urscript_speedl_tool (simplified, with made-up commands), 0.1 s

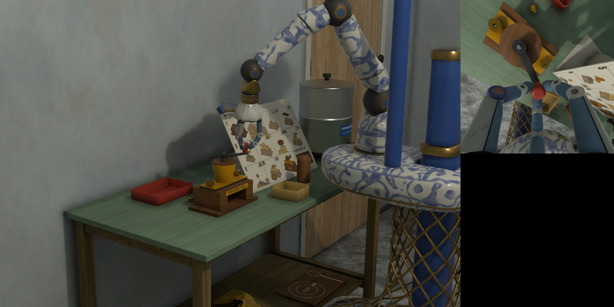R 49 550 2157, -8 99 10, 49 -4 87, 18, tips 0 -16 145, 16 9 146, -14 8 146. Base. Camera 750, 0 26 97, 100 0 0

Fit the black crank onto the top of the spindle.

speedl(in_tool([0.001, 0.000, 0.010, -0.04, -0.03, -0.01]), a=5)
rq_move(250)
set_thumb([0.000, 0.000, 0.000])
set_index([0.000, 0.000, 0.000])
set_middle([0.000, 0.000, 0.000])
set_base([0.000, 0.000, 0.00])
